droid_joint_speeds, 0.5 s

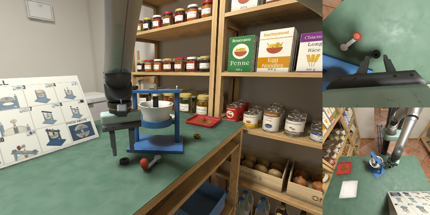R joints -8 45 -22 97 23 43 2, 580 -76 49, 0 0 -100, 45 89 0, 42. Torso joints 579. Base. Camera 166 212 292, 65 -73 -22, -75 -66 -2

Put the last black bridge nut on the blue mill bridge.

[0.02, 0.02, 0.03, 0.00, -0.01, -0.03, -0.08, 0.62, 0.000, 0.000, 0.000, 0.000]
